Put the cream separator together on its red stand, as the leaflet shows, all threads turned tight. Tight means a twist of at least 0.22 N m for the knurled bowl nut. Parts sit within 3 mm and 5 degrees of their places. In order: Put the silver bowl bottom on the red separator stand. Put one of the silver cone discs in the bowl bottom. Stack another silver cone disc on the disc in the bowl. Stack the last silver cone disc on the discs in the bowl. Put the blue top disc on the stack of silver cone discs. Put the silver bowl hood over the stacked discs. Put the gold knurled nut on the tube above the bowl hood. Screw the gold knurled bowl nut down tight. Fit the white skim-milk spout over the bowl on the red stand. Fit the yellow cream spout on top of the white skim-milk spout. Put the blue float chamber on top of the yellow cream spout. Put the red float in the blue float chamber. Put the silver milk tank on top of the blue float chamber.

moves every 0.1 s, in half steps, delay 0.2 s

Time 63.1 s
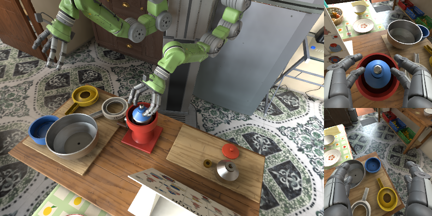C549 R393612407447571453434500575126t518426647i518574647m482574647r482426647e471616476 L485646375449569448429500570071t518543647i518456647m482460647r482540647e567623462

L508450502500498500500
L532440498500492500500t500499500
L562444493500486500500
L590464487502482500500
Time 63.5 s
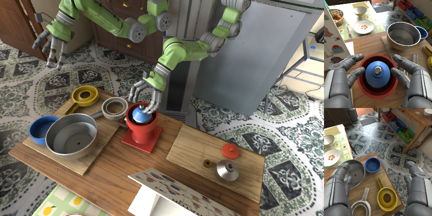C549 R393612407447571453434500575126t518426647i518574647m482574647r482426647e471616476 L486640375450569448429500570065t518541647i518460647m482460647r482540647e567621461

L608486479502482500500
L612502473500480500500
L612512469500480500500
L608520467500480498500
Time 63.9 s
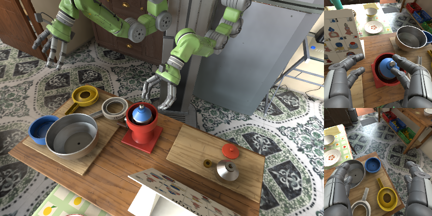C549 R393612407447571453434500575126t518426647i518574647m482574647r482426647e471616476 L503633371456569443421500561064t518540647i518460647m482460647r482540647e573619464

L606526465500480498500
L604530461500478500500
L602536459500478500500
L598538455500480498500
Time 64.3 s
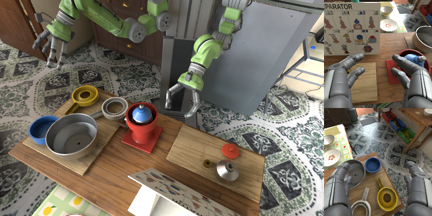C549 R393612407447571453434500575126t518426647i518574647m482574647r482426647e471616476 L526636364464569438413500550064t518540647i518460647m482460647r482540647e580622467

L596542453500480498500
L594544451500480500500
L592546449498480500500
L588548447498478500500
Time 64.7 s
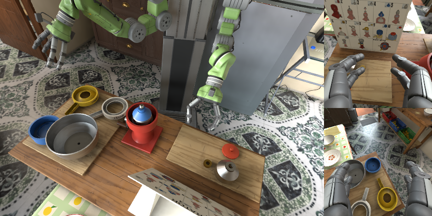C549 R393612407447571453434500575126t518426647i518574647m482574647r482426647e471616476 L547645354474570433407500536064t518540647i518460647m482460647r482540647e584625466

L584550445500478500500
L582552443500480500500
L578554443498480498500
L566548451498482498500
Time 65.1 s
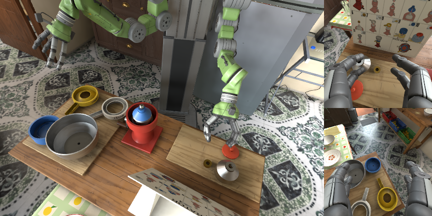C549 R393612407447571453434500575126t518426647i518574647m482574647r482426647e471616476 L565655342484570430402499522064t518540647i518460647m482460647r482540647e587627461

L550536462498486500500
L528518478
hold
L500498502
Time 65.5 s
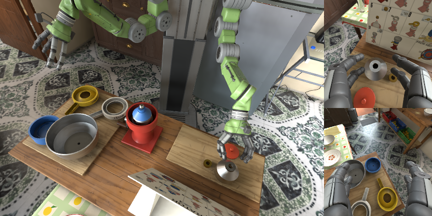C549 R393612407447571453434500575126t518426647i518574647m482574647r482426647e471616476 L580666331493570429400499510064t518540647i518460647m482460647r482540647e589628453

hold
hold
hold
L500522494500498498500
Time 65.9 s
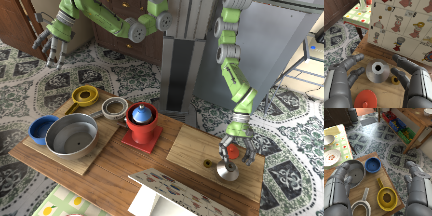C549 R393612407447571453434500575126t518426647i518574647m482574647r482426647e471616476 L581666330493569428400499509064t518540647i518460647m482460647r482540647e589628452

L498542488
L498550486
L498542486500500500500
L500526492
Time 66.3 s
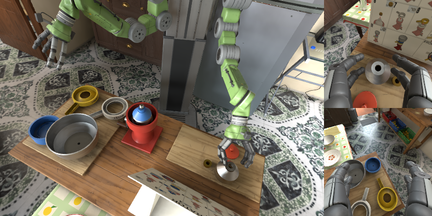C549 R393612407447571453434500575126t518426647i518574647m482574647r482426647e471616476 L581671329495570428400500508064t518540647i518460647m482460647r482540647e589629451

hold
hold
hold
hold
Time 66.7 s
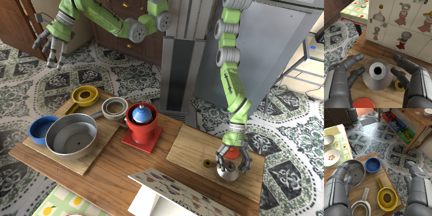C549 R393612407447571453434500575126t518426647i518574647m482574647r482426647e471616476 L580677326495570429400500508064t518540647i518460647m482460647r482540647e589630448

hold
Lm500511500r500489500
Lm500508502r500492502
Lm500508501r500492501
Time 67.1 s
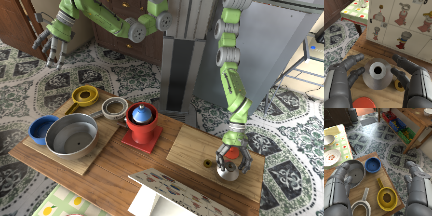C549 R393612407447571453434500575126t518426647i518574647m482574647r482426647e471616476 L580677327495570429400500508064t518540647i518460647m482460647r482540647e589630449

Lm500508501r500492501
Lm500510500r500490500
Lm500510500r500490500
Lm500510499r500490499
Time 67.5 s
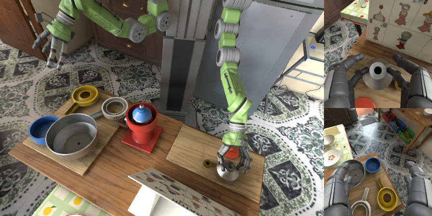C549 R393612407447571453434500575126t518426647i518574647m482574647r482426647e471616476 L580677327495570429400500508064t518540647i518460647m482471648r482529648e589630449

Lm500511498r500489498
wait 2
L500482502500502500500
L494460506
L476436512500508500500
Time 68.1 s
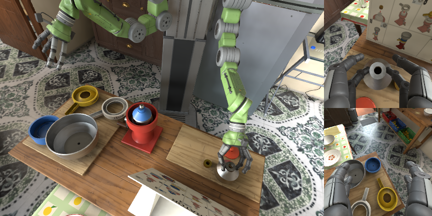C549 R393612407447571453434500575126t518426647i518574647m482574647r482426647e471616476 L580677327495570429400500508064t518540647i518460647m482474649r482526649e589630449

L454424524500514500500
L438418535498516500500
L432418539500516500500
L428420539500518500500
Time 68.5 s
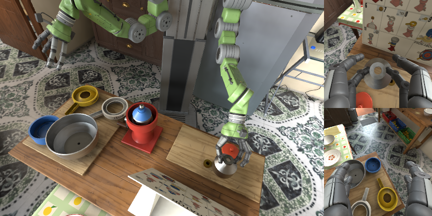C549 R393612407447571453434500575126t518426647i518574647m482574647r482426647e471616476 L573664330490570429401501515064t518540647i518460647m482474649r482526649e588627451

L426420537500520502500
L424424539500518502500
L422426541500518500500
L420430543500520500500
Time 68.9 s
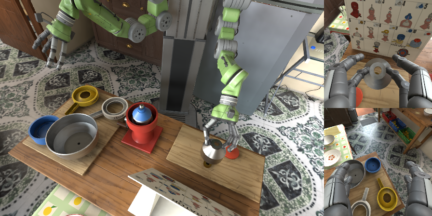C549 R393612407447571453434500575126t518426647i518574647m482574647r482426647e471616476 L558648338481570431404500527064t518540647i518460647m482474649r482526649e585624455

L420430543500520500500
L418434543502518502500
L418438545502518502500
L416442545500518500500
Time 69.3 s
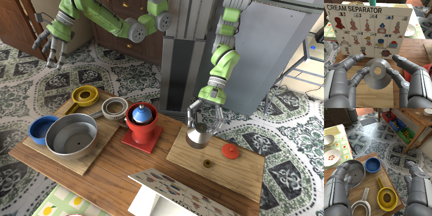C549 R393612407447571453434500575126t518426647i518574647m482574647r482426647e471616476 L540634347472570434408501540064t518540647i518460647m482474649r482526649e581619456

L414444545500518500500
L412450547500518500500
L410456549500520502500
L408464551500520502500
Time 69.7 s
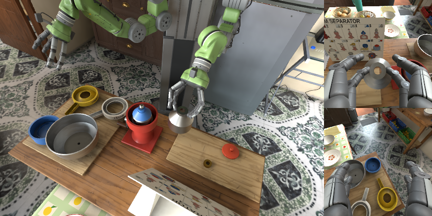C549 R393612407447571453434500575126t518426647i518574647m482574647r482426647e471616476 L522622356464570438414501551064t518540647i518460647m482474649r482526649e576614456

L408472551500518500500
L406486551500518500500
L408498549502518502500
L422508543502516502500
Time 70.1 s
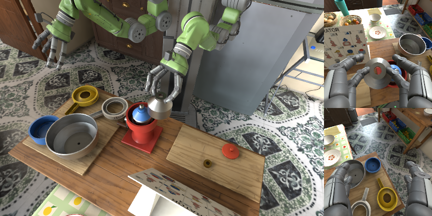C549 R393612407447571453434500575126t518426647i518574647m482574647r482426647e471616476 L501615366456570443422501562064t518540647i518460647m482474649r482526649e569609457

L442512532500512502500
L470510520
Le486526488
L504498504500502500500
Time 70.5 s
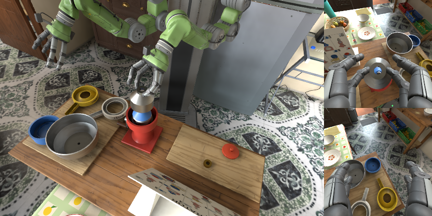C549 R393612407447571453434500575126t518426647i518574647m482574647r482426647e471616476 L485618374450570449428500570064t518540647i518460647m482474649r482526649e564609457

hold
hold
L502518500502500498500
L504536500504500498500
